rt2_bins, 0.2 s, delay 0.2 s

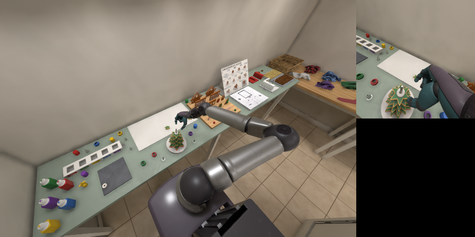R 438 -181 215, -5 37 -93, 99 12 0, 28, tips 15 17 124, 15 76 126, 7 43 74, -10 41 65, -21 39 60. Base. Camera 6 109 889, 55 -36 -76, -55 -84 0

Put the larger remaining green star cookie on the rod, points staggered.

0 148 100 117 129 128 114 180 128 128 128 128 128 128 128 128 128 128 128 128 128 128 128 128 128 128
